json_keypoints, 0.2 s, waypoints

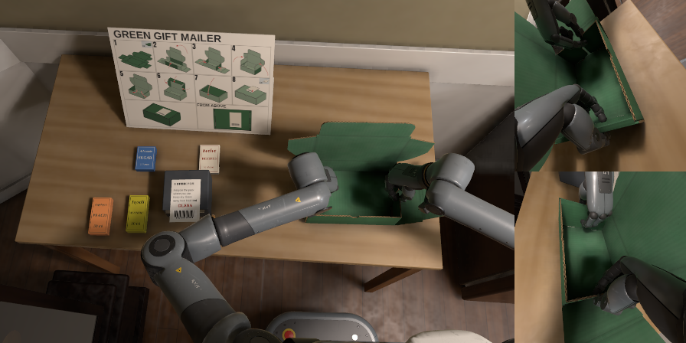R 489 -137 55, -23 -13 -96, 64 73 -25, 0, tips 16 39 123, 24 50 122, 6 45 64, -14 42 56. L 498 88 40, 0 35 -94, -31 89 33, 7, tips 16 -25 122, 24 -54 120, 6 -44 71, -13 -43 63. Base. Camera 124 204 1213, 35 2 -94, 3 -100 -2
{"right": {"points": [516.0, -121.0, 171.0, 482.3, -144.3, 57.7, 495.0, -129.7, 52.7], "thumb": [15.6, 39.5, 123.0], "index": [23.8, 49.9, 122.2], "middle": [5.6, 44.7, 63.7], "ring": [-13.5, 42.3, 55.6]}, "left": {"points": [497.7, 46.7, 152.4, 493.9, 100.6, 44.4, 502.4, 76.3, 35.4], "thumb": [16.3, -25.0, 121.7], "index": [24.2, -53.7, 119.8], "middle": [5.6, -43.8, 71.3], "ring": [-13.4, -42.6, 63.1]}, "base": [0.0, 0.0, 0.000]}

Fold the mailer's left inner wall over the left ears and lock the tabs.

{"right": {"points": [516.6, -122.2, 162.1, 481.1, -145.8, 49.5, 493.7, -131.3, 44.2], "thumb": [25.3, 58.6, 115.7], "index": [22.9, 39.0, 117.6], "middle": [5.6, 44.8, 63.7], "ring": [-13.4, 42.1, 56.2]}, "left": {"points": [498.6, 47.1, 149.0, 494.9, 96.8, 39.4, 501.3, 79.0, 32.9], "thumb": [21.7, -65.5, 104.7], "index": [22.7, -36.6, 110.4], "middle": [5.6, -43.8, 68.3], "ring": [-13.4, -43.2, 60.6]}}
